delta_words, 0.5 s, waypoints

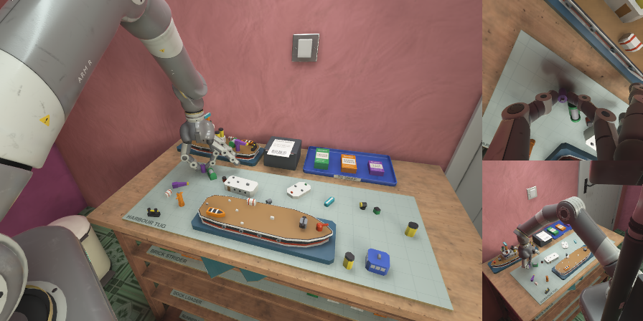R -163 464 724, 0 100 0, 98 0 19, 12, tips 0 -19 175, 30 119 162, 0 16 178, -30 119 161. Base. Camera 505, -3 53 85, 100 5 0

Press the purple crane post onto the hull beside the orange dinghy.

R right 18 up 45 near 35 cw 7 tipright 1 close 12t500529485i500485510m500456473r500485510
